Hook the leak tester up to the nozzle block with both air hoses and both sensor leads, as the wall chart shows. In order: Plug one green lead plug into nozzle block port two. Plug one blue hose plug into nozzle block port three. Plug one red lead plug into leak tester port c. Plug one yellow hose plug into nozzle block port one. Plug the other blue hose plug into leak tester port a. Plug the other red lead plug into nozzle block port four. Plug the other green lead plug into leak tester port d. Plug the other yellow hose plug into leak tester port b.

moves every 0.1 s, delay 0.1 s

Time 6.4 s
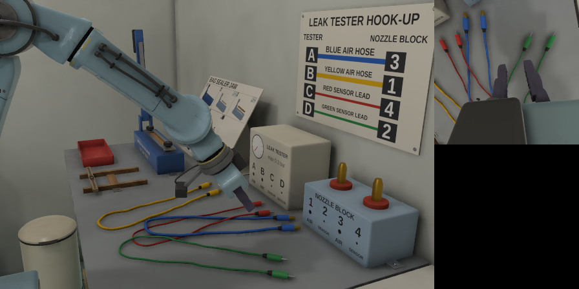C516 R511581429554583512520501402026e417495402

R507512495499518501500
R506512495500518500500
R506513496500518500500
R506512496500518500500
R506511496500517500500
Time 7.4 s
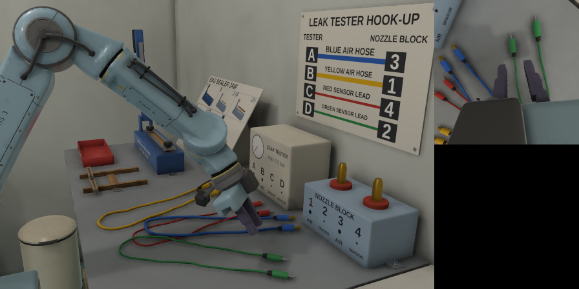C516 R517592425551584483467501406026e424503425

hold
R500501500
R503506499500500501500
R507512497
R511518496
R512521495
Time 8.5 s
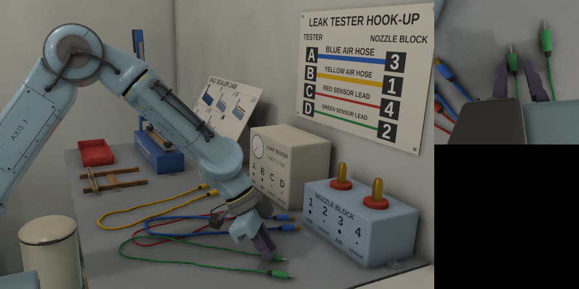C516 R524604422550585483467500406026e435510428

hold
hold
hold
R500500500500500500474
hold
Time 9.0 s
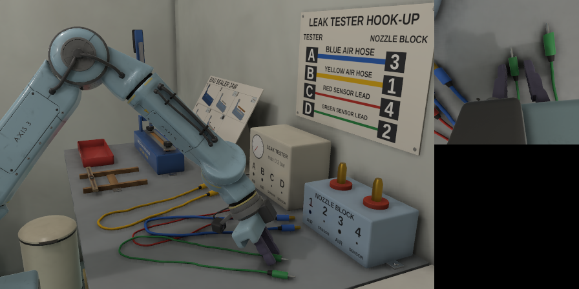C516 R525606422550585483467500406026e436511428

hold
hold
hold
hold
R500499500
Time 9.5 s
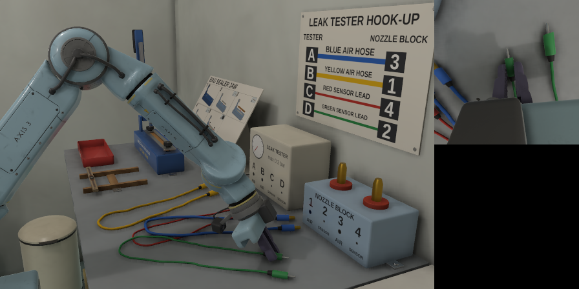C516 R525606422550585483467500406012e436511428

R501493502500497500500
R502487504500494500500
R504485507500489500500
R508487511500485500500
R510490513500484500500
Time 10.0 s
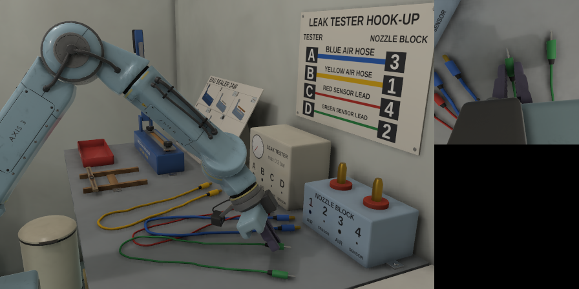C516 R526601424552585489479500402012e435508424

R511494515500483500500
R512497516500482499500
R513499516501482500500
R513500516501482500500
R512500515500483500500
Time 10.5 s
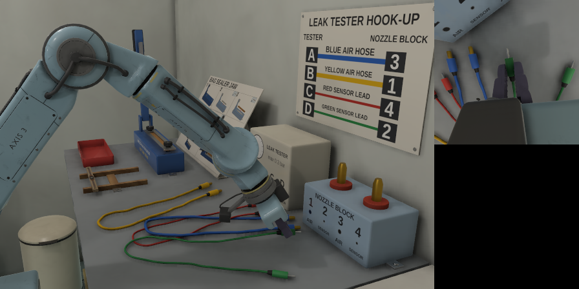C516 R533598433553585506511500401012e440508412

R512500515500483500500
R511500513500485500500
R509500510501488500500
R506500508501492500500
R502500503500496500500
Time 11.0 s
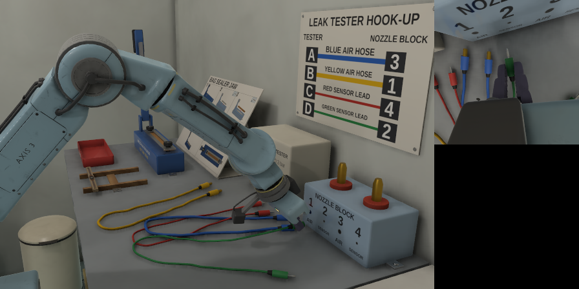C516 R538598440550584521538501407012e448513402

hold
R500500500
hold
hold
hold
R505498498
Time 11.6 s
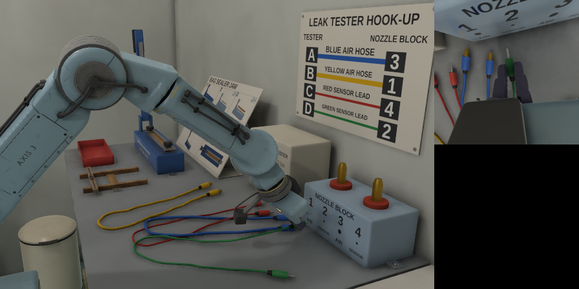C516 R539598440549584521540500408012e449513401

R510497496
R512498497500500501500
R512499499
R511500501
R509500502
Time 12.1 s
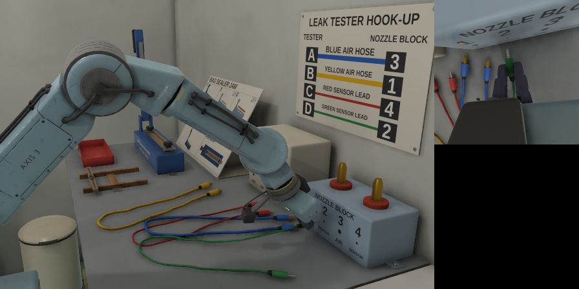C516 R543598439548585521540501408012e452516400

R507500504
R507500504
R508499504
R509500505
R510500505
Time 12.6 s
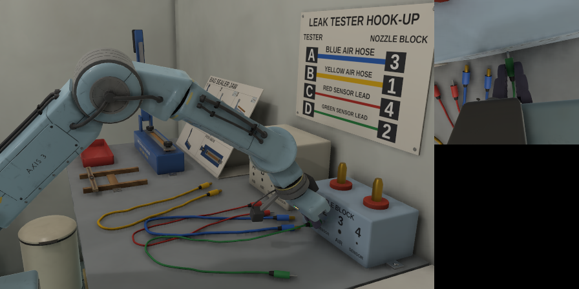C516 R548597441548585521539501408012e455519401

R509500505
R508500505
R504500503
R501500502
R497500500
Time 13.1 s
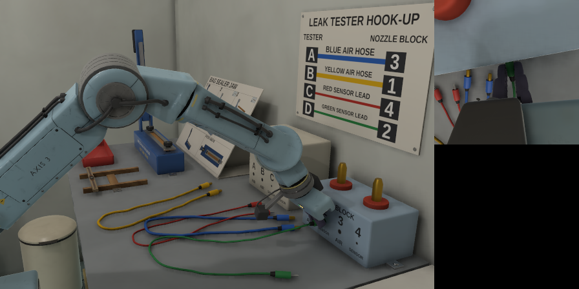C516 R550597441548585521539501408012e457521402

hold
hold
R497500500500500501514
hold
hold
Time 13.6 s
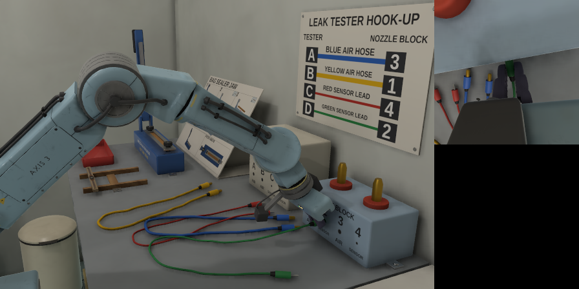C516 R549598441549585521539501408013e456520402

hold
R499498500
R495493500
R490486500
R482481501500503499500
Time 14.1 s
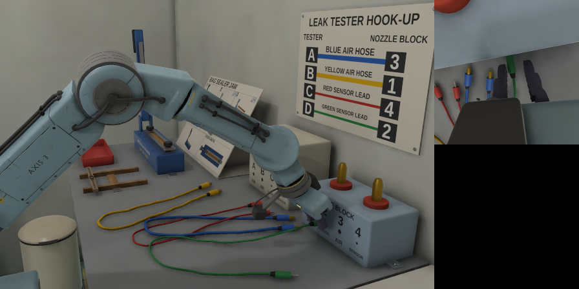C516 R548596441548585521539501408026e455519402

R474480504500507499500
R470489512500512499500
R471500518500515500500
R473506520500516500500
R477505517500515499500
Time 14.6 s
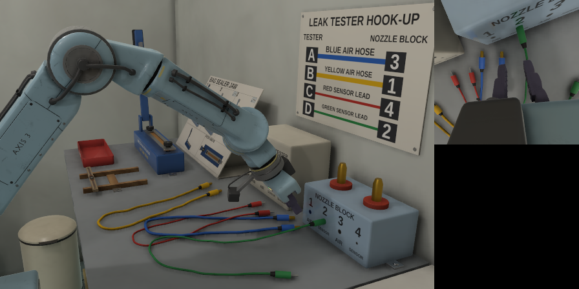C516 R535590446552584514524501403026e442509411

R481505514500511499500
R487503509500507499500
R494502504500504500500
hold
hold
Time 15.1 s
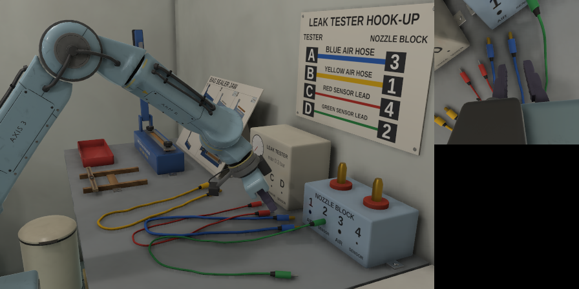C516 R526592452555583504506501400026e433507423

hold
R504506500
R508512500
R512519500500499500500
R513521501
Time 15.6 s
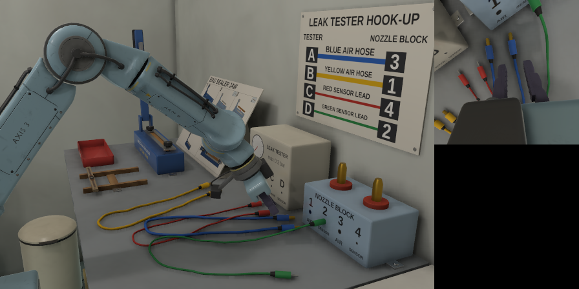C516 R528595452555584504506501400026e435509424

R513519501500499500500
R511516500
R509513500
R507511501
R504507500
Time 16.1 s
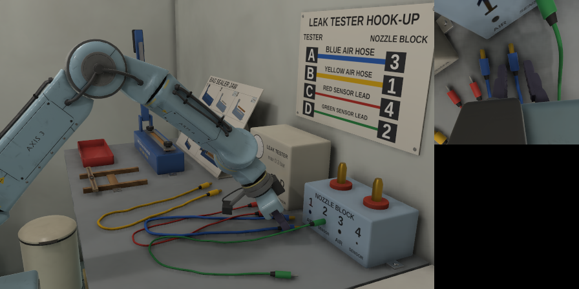C516 R534604452554584505508501400026e443515426

hold
hold
hold
R500500500500500500474
hold
hold
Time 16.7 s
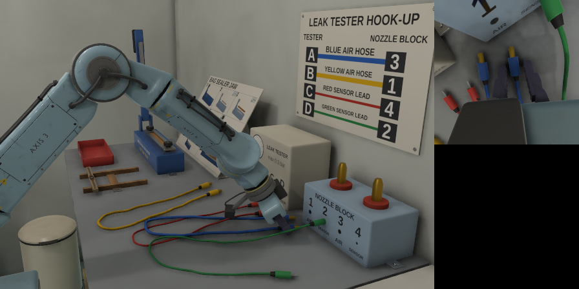C516 R535606452554584505508501400024e444516427

hold
hold
hold
R499494500500499500500
R498484500
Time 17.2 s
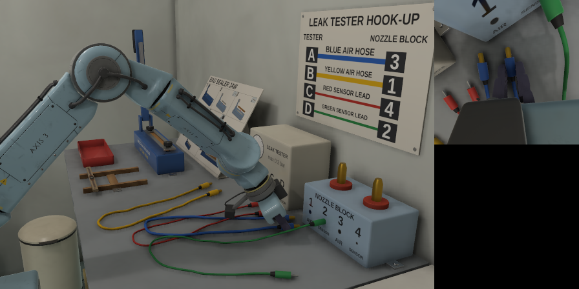C516 R535606452554584505508501400014e444516427

R498472495500497500500
R499464489500494500500
R503468478500491500500
R509481466500486500500e504492458
R515497459500484500500e512500455
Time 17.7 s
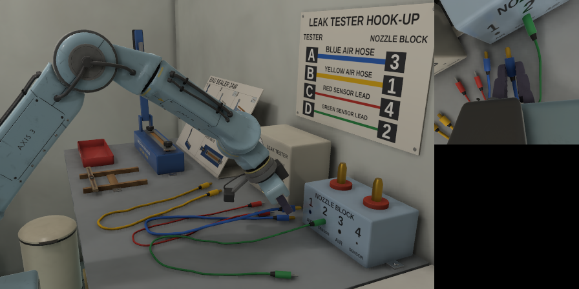C516 R535592447554584509516500401014e441510416

R517510459500484500500e519507454
R516519467500487500500e522513460
R512523481500493500500e519514475
R506518494e512510490
R502509499500499500500e505504498
